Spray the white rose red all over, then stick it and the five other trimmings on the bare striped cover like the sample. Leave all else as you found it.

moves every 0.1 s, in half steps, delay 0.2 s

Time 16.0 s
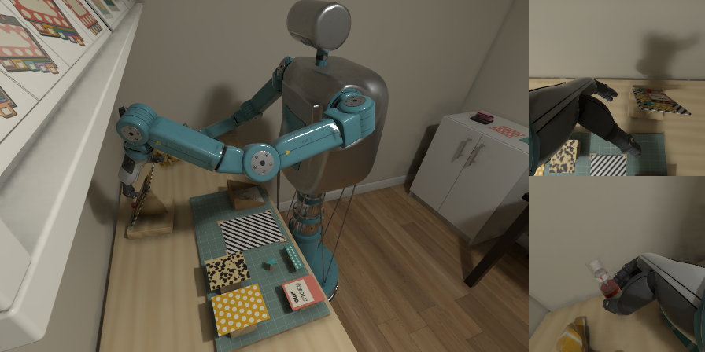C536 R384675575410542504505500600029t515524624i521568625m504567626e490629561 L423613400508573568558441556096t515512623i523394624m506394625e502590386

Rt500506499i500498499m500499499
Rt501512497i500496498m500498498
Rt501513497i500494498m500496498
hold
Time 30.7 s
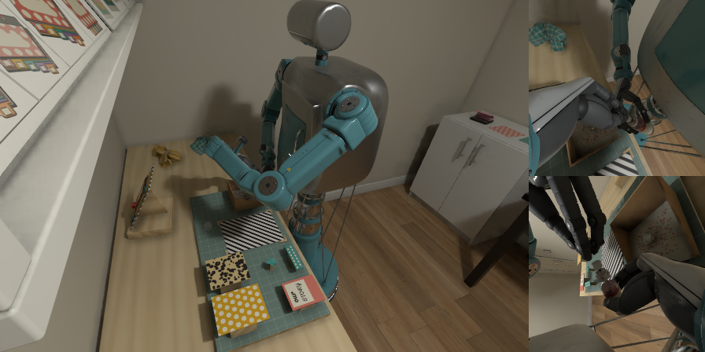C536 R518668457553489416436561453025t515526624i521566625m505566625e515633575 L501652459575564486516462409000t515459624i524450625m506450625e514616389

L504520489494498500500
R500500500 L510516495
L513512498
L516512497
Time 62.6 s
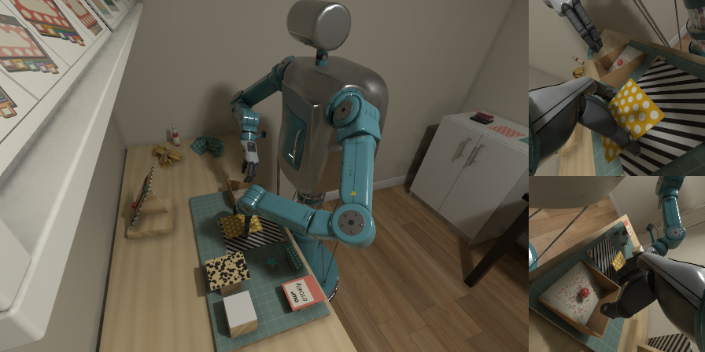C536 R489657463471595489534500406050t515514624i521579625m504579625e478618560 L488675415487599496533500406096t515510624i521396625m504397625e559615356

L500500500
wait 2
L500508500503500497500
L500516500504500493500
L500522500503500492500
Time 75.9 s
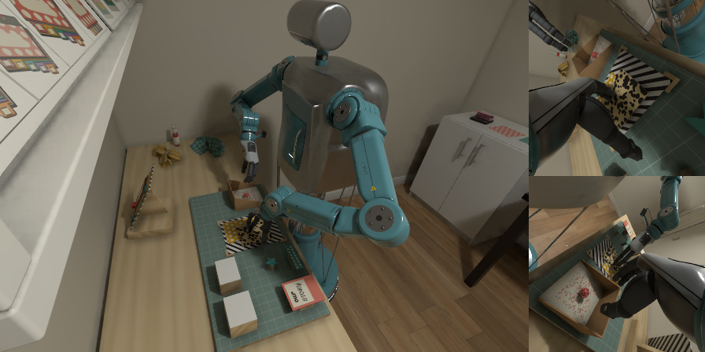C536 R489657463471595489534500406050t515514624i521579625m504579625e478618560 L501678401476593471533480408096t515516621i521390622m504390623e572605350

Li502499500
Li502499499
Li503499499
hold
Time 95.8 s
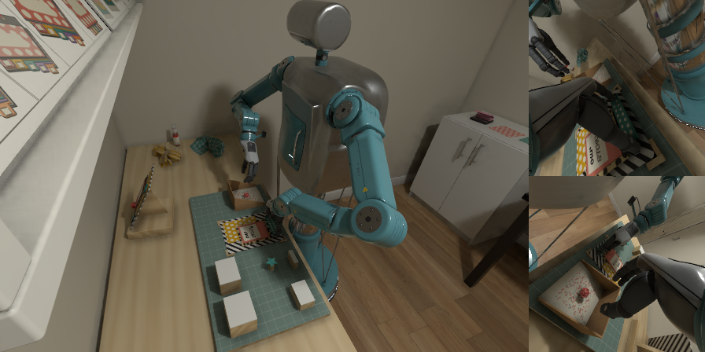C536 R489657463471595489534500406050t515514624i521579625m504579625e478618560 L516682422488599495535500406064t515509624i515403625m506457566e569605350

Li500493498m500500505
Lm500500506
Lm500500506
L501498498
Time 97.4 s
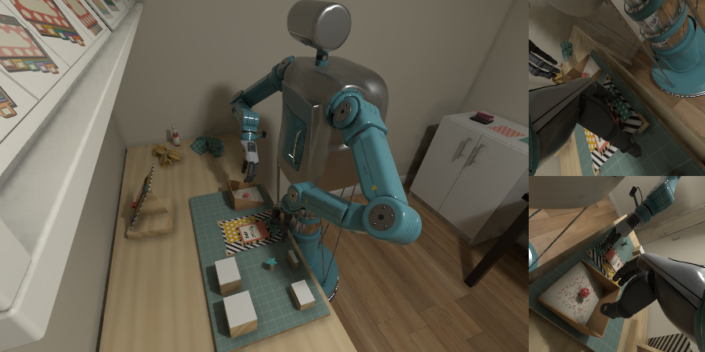C536 R489657463471595489534500406050t515514624i521579625m504579625e478618560 L520679412479594473533481408069t515513623i515400625m506457574e574601348

Li501492497
Li502491497
Li502491497
Li502490496
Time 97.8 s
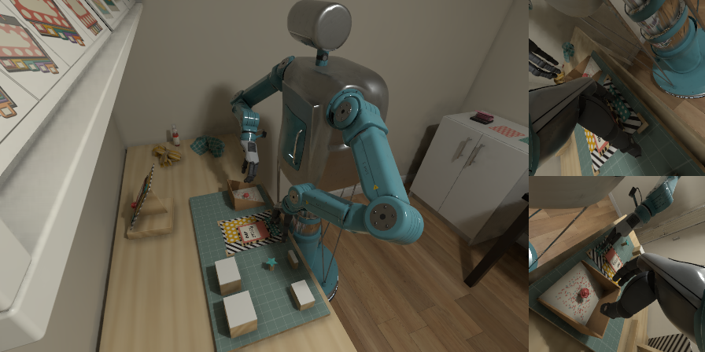C536 R489657463471595489534500406050t515514624i521579625m504579625e478618560 L520679412478594474533482407070t515513623i514399625m506457574e575601348

Li503489496
hold
L498504499t500497501i502500500
L496480499t500492502i501509501
L489452494t500489501i501513501
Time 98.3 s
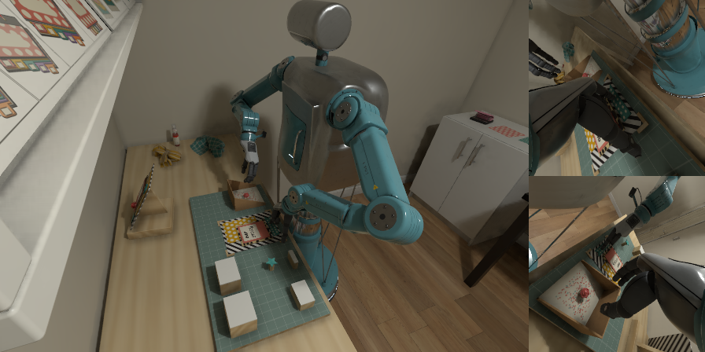C536 R489657463471595489534500406050t515514624i521579625m504579625e478618560 L520679412478594474533482407071t515513623i514396624m506457574e575601348

L467436474500500500500t500488500i500511500
L445438452504500501500t500489500i500510500
L428444439503500503500t500489500i500512500
L425448436505500504500t500487500i500512500
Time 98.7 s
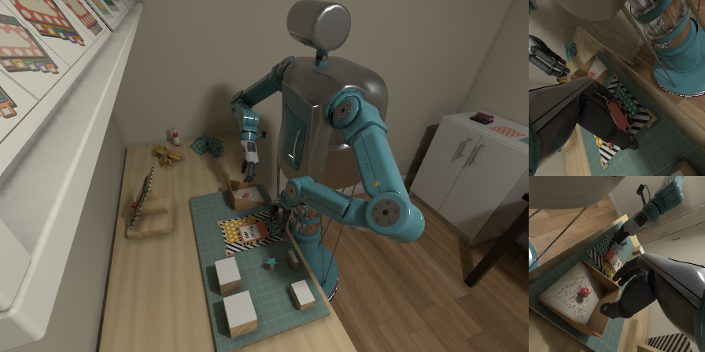C536 R489657463471595489534500406050t515514624i521579625m504579625e478618560 L517671409479594473533481408053t515501625i515409625m506457574e574597346

L431452430508500503500t500489500i500510500
L444460424509500503500t500491500i500505500
L487484421513500506500t500499500i500503500
L535510423514500509500t500497499i500506499m500500497
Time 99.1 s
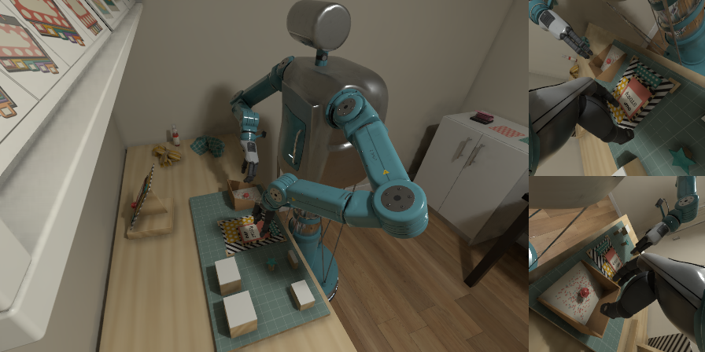C536 R489657463471595489534500406050t515514624i521579625m504579625e478618560 L502660396477594476533485407032t515487624i515422626m506457574e573588344

L570530437512500508500t500498500i500501500m500499500
L584540457511500506500i500502500m500499500
L577538473507500504500i500498500m500500502
L559530482503500503500
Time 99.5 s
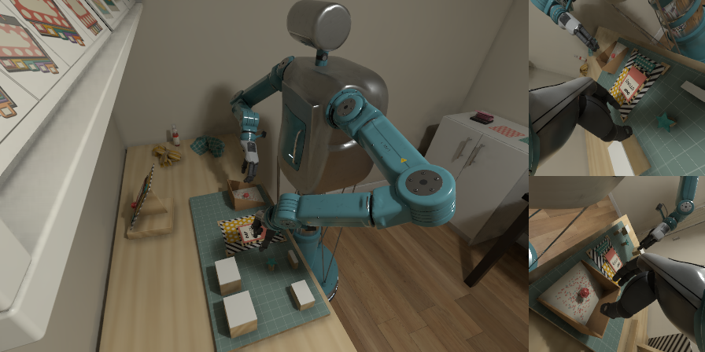C536 R489657463471595489534500406050t515514624i521579625m504579625e478618560 L508661380471595486533497406025t515482624i515427625m506456573e586576345

L534518493
hold
hold
L500500500
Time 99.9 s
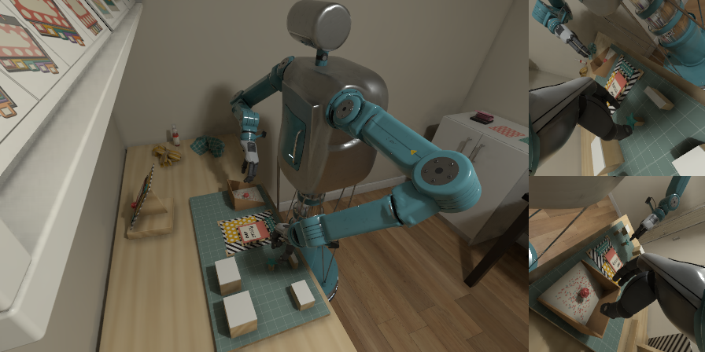C536 R489657463471595489534500406050t515514624i521579625m504579625e478618560 L519667377470595489534500406025t515482625i515426625m506456575e589572345

hold
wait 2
L496512499502500501500
L492526499
L489532496
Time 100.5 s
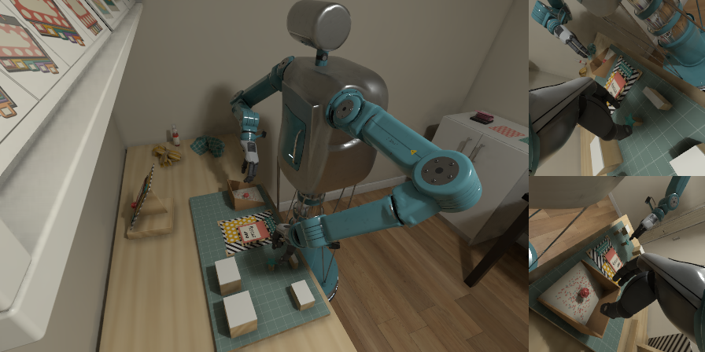C536 R489657463471595489534500406050t515514624i521579625m504579625e478618560 L519667377470595489534499406025t515482625i515426625m506456575e589572345

L491532497
L492526497
L496518499
L498510499
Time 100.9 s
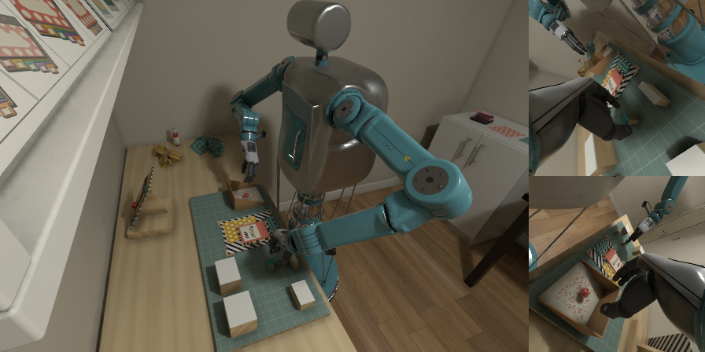C536 R489657463471595489534500406050t515514624i521579625m504579625e478618560 L516674376469595490534500406025t515482625i515426625m506456575e586578345

hold
hold
hold
Lt500494500i500504500
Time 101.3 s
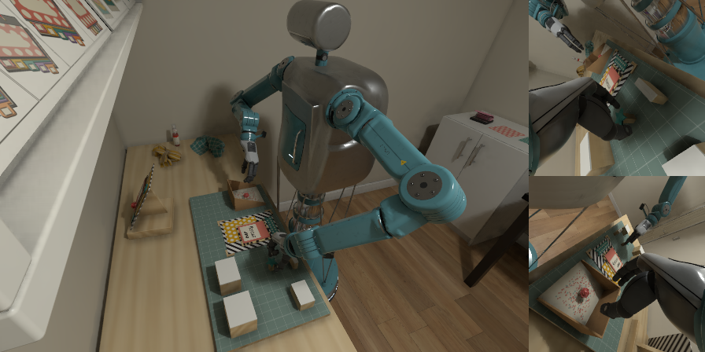C536 R489657463471595489534500406050t515514624i521579625m504579625e478618560 L516675376470595489534500406025t515482625i515426625m506456575e585579345

hold
Lt500495500i500504500
Lt500495500i500504500
Lt500496500
Lt500495500i500504500
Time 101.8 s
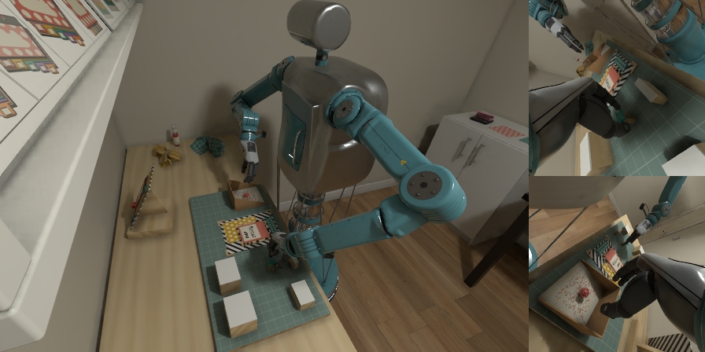C536 R489657463471595489534500406050t515514624i521579625m504579625e478618560 L516675376469595489534500406017t515475625i516430625m506457575e585579345

Lt500495500i500504500
Lt500495500i500504500
Lt500496500i500504500
Lt500495500i500504500
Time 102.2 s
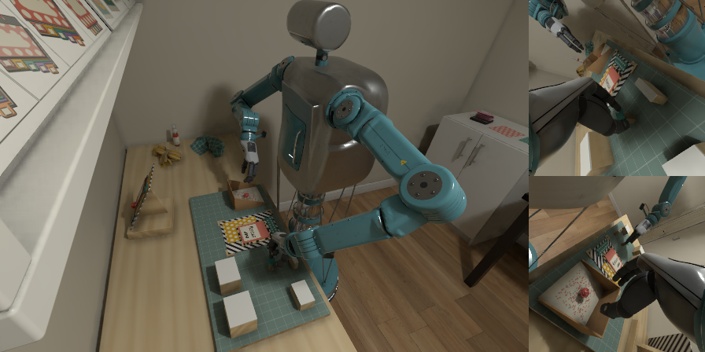C536 R489657463471595489534500406050t515514624i521579625m504579625e478618560 L516675376469595489534500406010t515470625i516434625m506457575e585579345

Lt500500499i500504500
Lt500496499i500502499m500500499
Lt500493498i500505498m500500497
hold
Lm500500497
Li501505499m500500497
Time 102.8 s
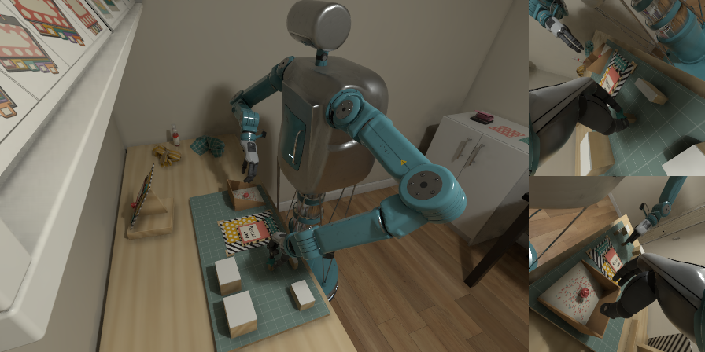C536 R489657463471595489534500406050t515514624i521579625m504579625e478618560 L516675376470595489534500406006t515468624i515437625m506456572e585579345

Lm500500497
Lm500500497
hold
Lm500500497
hold
L497486501
L494464504
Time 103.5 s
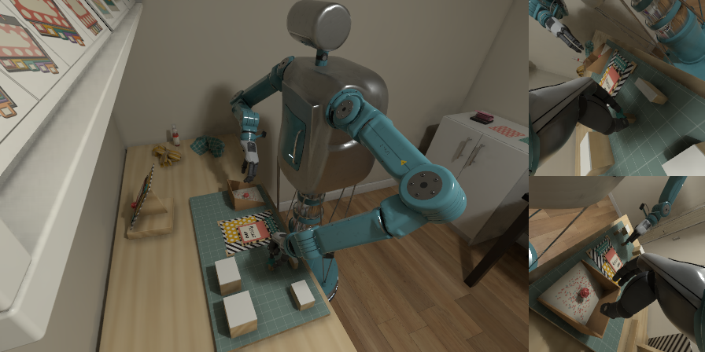C536 R489657463471595489534500406050t515514624i521579625m504579625e478618560 L516675376469595489534500406006t515468625i516437625m507456566e585579345

L480460521501500498500
L456478548501500496500
L439498566502500494500
L431508572502500494500
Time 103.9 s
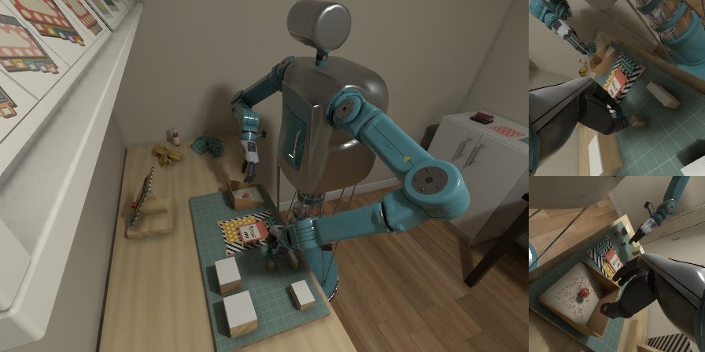C536 R489657463470595489534500406050t515514624i521579625m504579625e478618560 L511669381471595490533500406006t515468624i516437625m507456566e584579344

L432510574
L433510572501498496500
L435510573502498494500
L433512572e421556522
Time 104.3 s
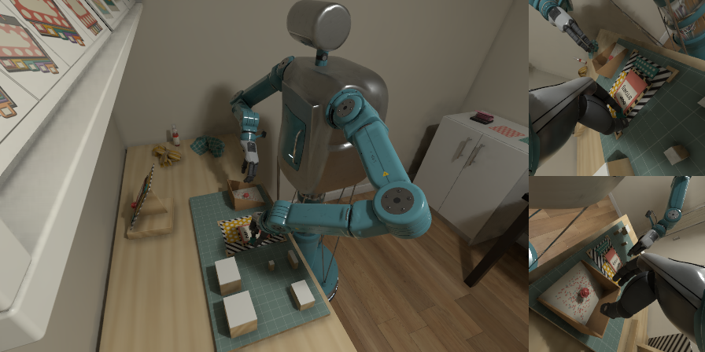C536 R489657463471595489534500406050t515514624i521579625m504579625e478618560 L497671396474596491533500406006t515468624i516437625m507456566e571593345

L433512572501500496500
L436510571501500496500
L444510565503500497500
L455508552
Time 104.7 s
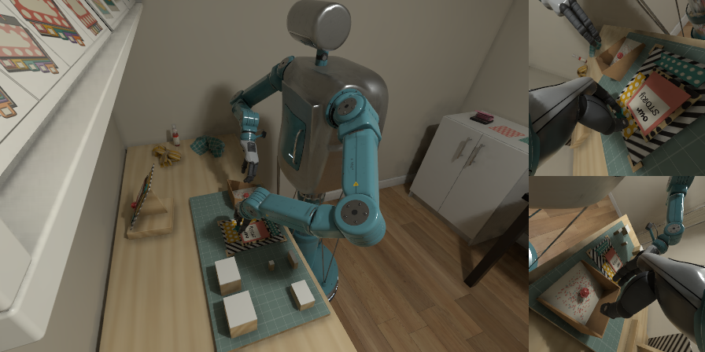C536 R489657463471595489534500406050t515514624i521579625m504579625e478618560 L485673410477597492534500406006t515468624i516437625m507456566e558602349

L470504532501500498500
L487500513
L497500503
hold
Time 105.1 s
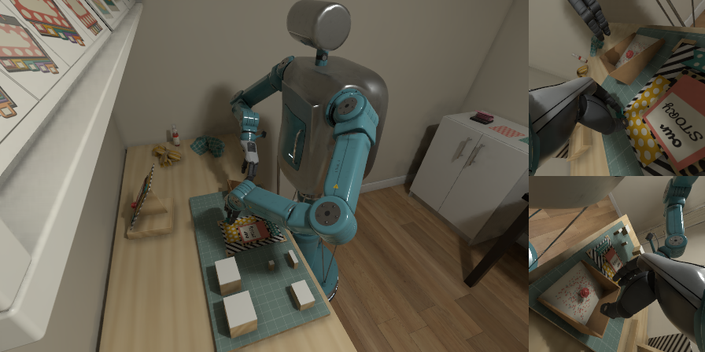C536 R489657463471595489534500406050t515514624i521579625m504579625e478618560 L477675420479598493534500406006t515468624i516437625m507456566e546610356

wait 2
L501510498
L501522498
L500526500502502501500
L500524500
